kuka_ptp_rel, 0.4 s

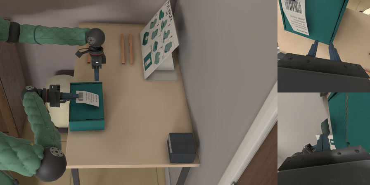R joints 60 9 -113 106 -27 -108 18, 626 160 909, 100 -3 -9, -9 0 -100, 0. L joints 27 37 -27 104 59 -101 34, 731 274 926, -1 -25 -97, 2 97 -25, 36. Torso joints 820. Camera 679 -881 2097, 16 65 -74, 99 -14 8

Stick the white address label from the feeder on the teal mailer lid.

R: PTP_REL {A1 -0.47, A2 -0.03, A3 -0.18, A4 -0.69, A5 -0.36, A6 0.36, A7 0.38}
L: PTP_REL {A1 0.72, A2 -0.74, A3 -1.45, A4 0.41, A5 -1.37, A6 -0.91, A7 1.43}
